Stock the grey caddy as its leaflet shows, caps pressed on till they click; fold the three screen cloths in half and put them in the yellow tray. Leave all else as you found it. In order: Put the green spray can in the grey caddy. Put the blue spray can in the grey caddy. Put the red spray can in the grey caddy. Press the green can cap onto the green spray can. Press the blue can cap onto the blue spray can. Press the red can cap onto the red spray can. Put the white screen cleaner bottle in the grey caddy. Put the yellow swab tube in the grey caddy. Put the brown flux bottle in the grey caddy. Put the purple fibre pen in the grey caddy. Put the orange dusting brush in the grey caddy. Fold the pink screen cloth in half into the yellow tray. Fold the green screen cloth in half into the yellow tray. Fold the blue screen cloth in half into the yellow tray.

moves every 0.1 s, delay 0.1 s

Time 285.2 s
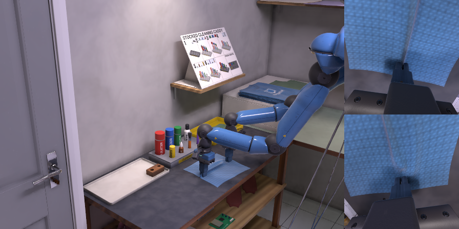C521 R575732687500600500429500570002e653655691 L539732650500600500572500430002e615678624

hold
hold
hold
R501502500500500500507
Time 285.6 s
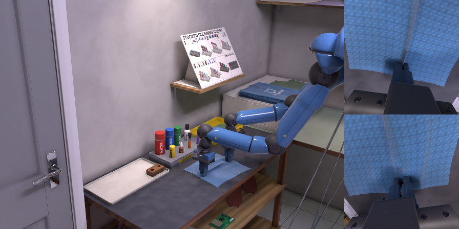C521 R575732687500600500428500570009e653654691 L539732650500600500572500430002e615678624

hold
hold
hold
hold
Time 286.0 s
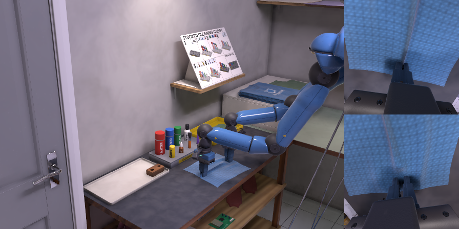C521 R575732687500600500428500570016e653655691 L539732650500600500572500430002e615678624

R501502500500500500508
hold
hold
hold
R500502500500500499508
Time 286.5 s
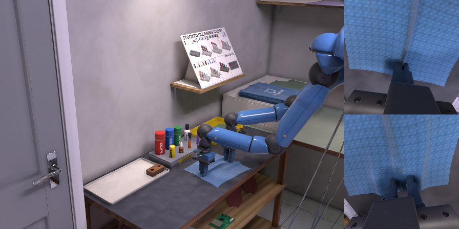C521 R576732687500600500428500570023e653655691 L539732650500600500572500430002e615678624

hold
hold
hold
R501502500500500500509
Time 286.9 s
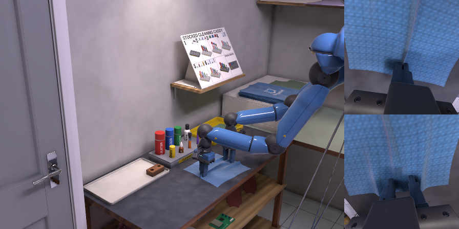C521 R575732687500600500428500570031e652654691 L539732650500600500572500430002e615678624

hold
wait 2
R500501500
R500498500
R501495500
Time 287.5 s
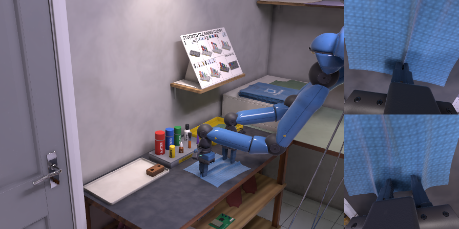C521 R575732687500600500428500570040e653654691 L539732650500600500572500430002e615678624

R502492498
R504492497500500500520
R505494496
R505497496
